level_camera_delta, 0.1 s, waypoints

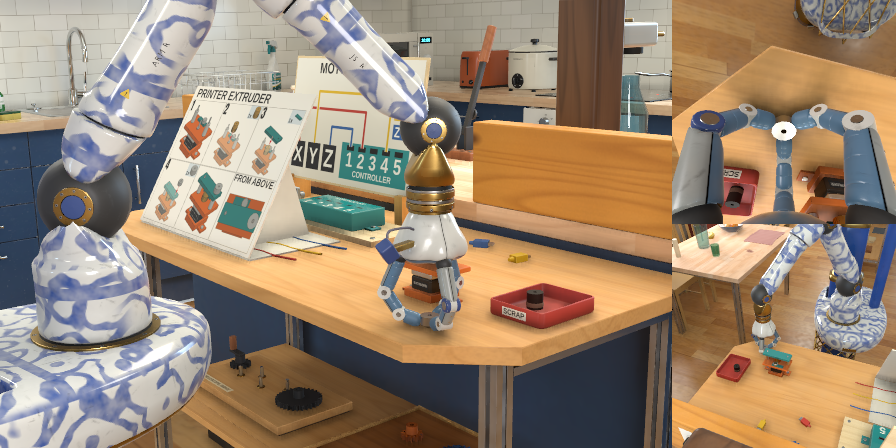R 110 372 1063, -1 100 0, -34 0 94, 21, tips 0 -19 133, 16 9 133, -16 9 133. Base. Camera 375, -1 22 98, 100 3 0

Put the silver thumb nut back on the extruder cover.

R500494500500500500486t500501498i496498496m503498497 B500499500
